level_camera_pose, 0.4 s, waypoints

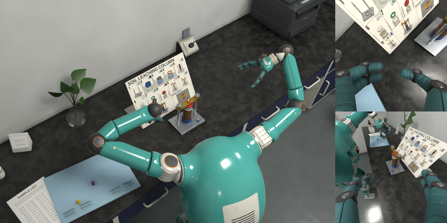R 458 1322 1393, -80 55 -25, -32 -4 95, 126, tips 0 -75 146, 12 74 147, -12 74 147. L -65 1445 1187, -14 86 49, 96 23 -14, 32, tips 0 25 129, 12 -24 131, -12 -24 131. Base. Camera 2467, 2 76 65, 100 -2 0
R615830598420555475468496595126t500500500i500500500m500500500 L484861547486586549596523486032t500500500i500500500m500500500 B500500500

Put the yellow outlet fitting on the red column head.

L455868524473591533596526507032i500499500
